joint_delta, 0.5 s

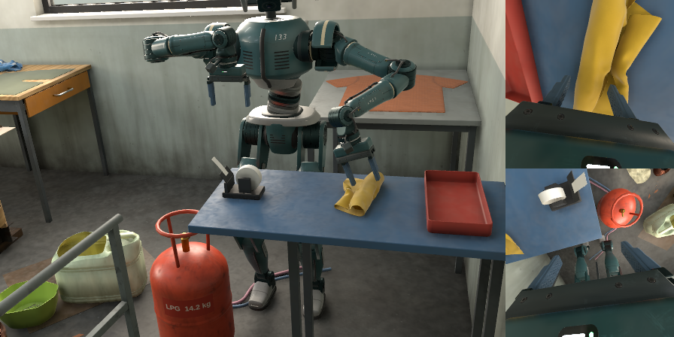R joints 100 20 -83 99 -79 99 -100, 415 -32 267, 0 0 -100, 0 -100 0, 110. L joints 68 61 -83 95 60 -89 30, 467 413 53, 4 35 -93, -11 -93 -35, 70. Torso joints 437. Base. Camera 1977 624 769, -86 -33 -40, -33 94 -7

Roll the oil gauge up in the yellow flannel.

L485488483496452503523500 B500500500
